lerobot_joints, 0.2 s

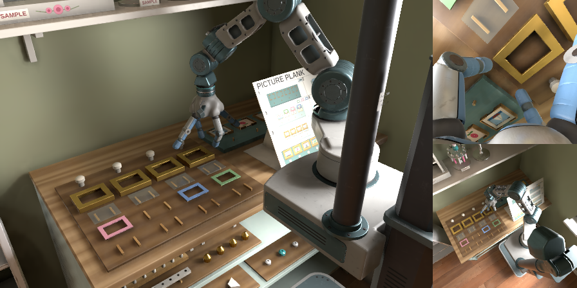R joints 39 -67 30 105 0 44 29, 532 83 73, 0 0 -100, 100 0 0, 58, tips 0 -39 157, 124 0 138, 0 39 157, -124 0 139. Torso joints 546. Base. Camera -375 694 645, 72 -51 -48, -59 -80 -4
{"j1.pos": 38.7, "j2.pos": -67.5, "j3.pos": 30.4, "j4.pos": 105.4, "j5.pos": 0.3, "j6.pos": 44.1, "j7.pos": 28.7, "grip.pos": 36, "thumb_x.pos": 0.0, "thumb_y.pos": -38.5, "thumb_z.pos": 157.3, "index_x.pos": 123.8, "index_y.pos": 0.0, "index_z.pos": 138.4, "middle_x.pos": 0.0, "middle_y.pos": 38.5, "middle_z.pos": 157.5, "ring_x.pos": -123.6, "ring_y.pos": 0.0, "ring_z.pos": 138.5, "t1.pos": 545.7, "forward.pos": 0.0, "left.pos": 0.0, "turn_left.pos": 0.0}

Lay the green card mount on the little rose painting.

{"j1.pos": 36.9, "j2.pos": -72.5, "j3.pos": 27.3, "j4.pos": 110.8, "j5.pos": -0.2, "j6.pos": 42.2, "j7.pos": 35.3, "grip.pos": 36, "thumb_x.pos": 0.0, "thumb_y.pos": -38.2, "thumb_z.pos": 157.2, "index_x.pos": 123.9, "index_y.pos": 0.0, "index_z.pos": 138.5, "middle_x.pos": 0.0, "middle_y.pos": 38.6, "middle_z.pos": 157.4, "ring_x.pos": -123.9, "ring_y.pos": 0.0, "ring_z.pos": 138.2, "t1.pos": 545.7, "forward.pos": 0.0, "left.pos": 0.0, "turn_left.pos": 0.0}
